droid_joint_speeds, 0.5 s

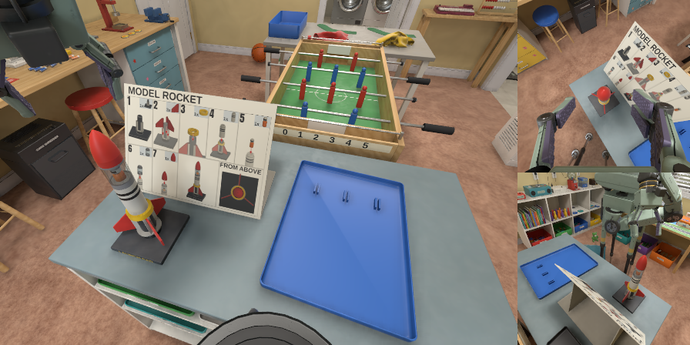R joints -103 111 38 111 76 112 -61, 519 270 400, 37 34 -87, 68 -73 0, 90. Torso joints 558. Base. Head 3 45. Camera 237 5 549, 70 4 -71, 6 -100 0

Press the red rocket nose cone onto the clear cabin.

done
